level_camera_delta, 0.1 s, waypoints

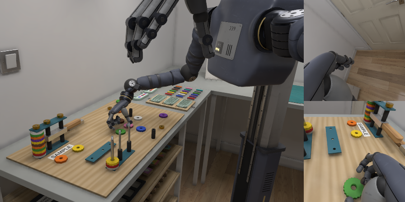R -121 541 1074, 24 88 -41, -86 0 -52, 36, tips 15 12 111, 15 82 113, 6 44 74, -10 40 66, -22 39 60. L 33 61 380, 0 100 0, 96 0 29, 96, tips 15 12 123, 21 -106 124, 4 -106 125, -13 -107 122, -28 -104 102. Camera 1423, 1 35 94, 100 -4 0

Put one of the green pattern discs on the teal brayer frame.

R500515500500499500501t500500501i500500501m500500500r500500500l500500500 L500500500500500500500
